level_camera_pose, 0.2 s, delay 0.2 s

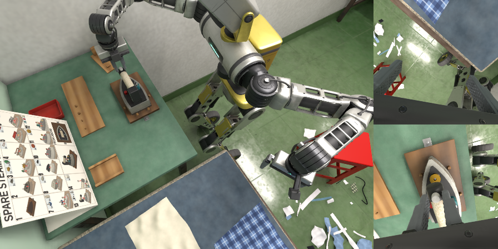R -288 687 595, 0 100 0, 88 0 47, 23. L 303 716 152, 0 100 0, -85 0 53, 110. Base. Camera 863, -1 90 43, 100 1 0
R428672399500600500588500547023 L576679288500600500415500553110 B500500500

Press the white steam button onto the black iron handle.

R428667399500600500588500547023
